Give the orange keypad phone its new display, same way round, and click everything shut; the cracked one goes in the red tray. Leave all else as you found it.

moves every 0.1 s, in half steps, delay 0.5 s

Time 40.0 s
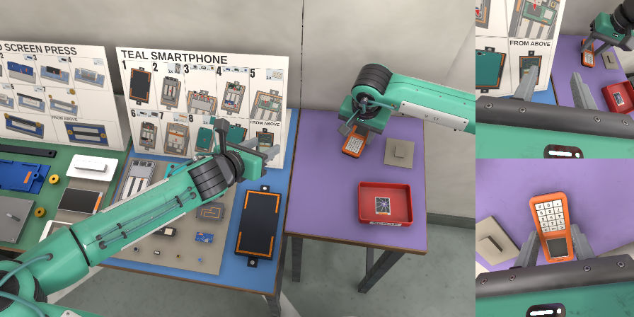C561 R551728387500600500413500550047e631669338 L493694367553556564583478449050e399632272

R502500501500498500500
R504500502500506500500
R503502499
R502504496500498500500
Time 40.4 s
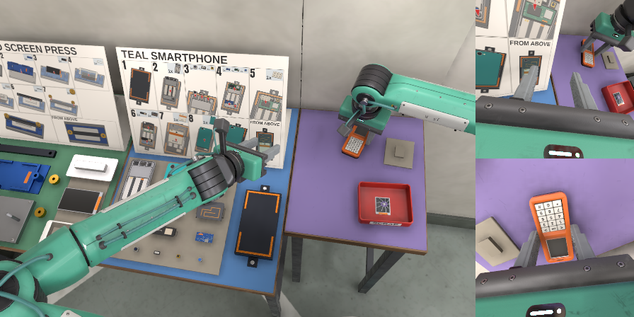C561 R551728387500600500414500551047e631669338 L493694367553556564583478449050e399632272

R502512496
R502520496
R503528497
R503534497
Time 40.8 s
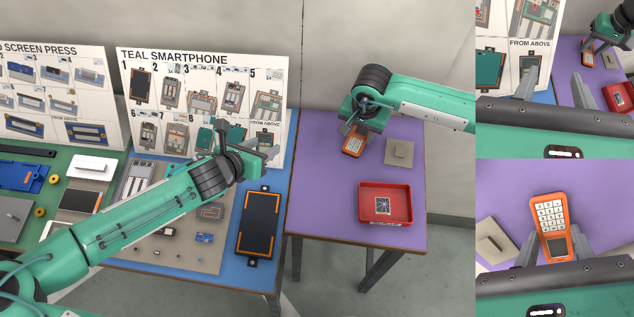C561 R551728387500600500414500552047e630669338 L493694367553556564583478449050e399632272

R503536497
hold
hold
hold
